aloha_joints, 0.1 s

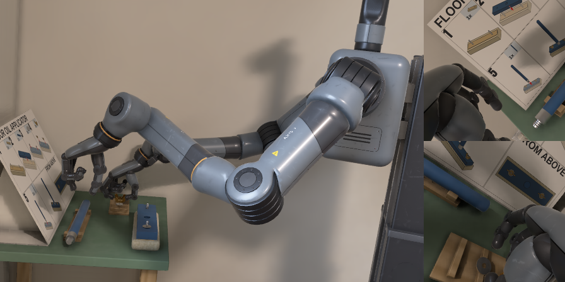R joints 36 17 -37 64 20 -51 27, 695 -106 28, -1 0 -100, 97 22 0, 18, tips 18 23 107, 26 70 109, 6 44 75, -13 40 67. L joints 24 38 -24 102 24 -76 38, 634 247 169, -1 -1 -100, -100 -7 1, 22, tips 17 -20 123, 26 -73 124, 6 -44 75, -13 -40 67. Torso joints 729. Base. Camera 93 1247 527, 23 -95 -19, -96 -26 11
[0.419, 0.657, -0.416, 1.780, 0.412, -1.330, 0.670, 0.23, 0.017, -0.020, 0.123, 0.026, -0.073, 0.124, 0.006, -0.044, 0.075, -0.013, -0.040, 0.067, 0.633, 0.296, -0.652, 1.123, 0.348, -0.888, 0.465, 0.18, 0.018, 0.023, 0.107, 0.026, 0.070, 0.109, 0.006, 0.044, 0.075, -0.013, 0.040, 0.067, 0.729, 0.000, 0.000, 0.000]

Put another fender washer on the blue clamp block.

[0.419, 0.657, -0.416, 1.781, 0.412, -1.330, 0.670, 0.23, 0.017, -0.020, 0.123, 0.026, -0.073, 0.124, 0.006, -0.044, 0.075, -0.013, -0.040, 0.067, 0.633, 0.289, -0.656, 1.108, 0.343, -0.875, 0.468, 0.19, 0.018, 0.023, 0.107, 0.026, 0.070, 0.109, 0.006, 0.044, 0.075, -0.013, 0.040, 0.066, 0.729, 0.000, 0.000, 0.000]
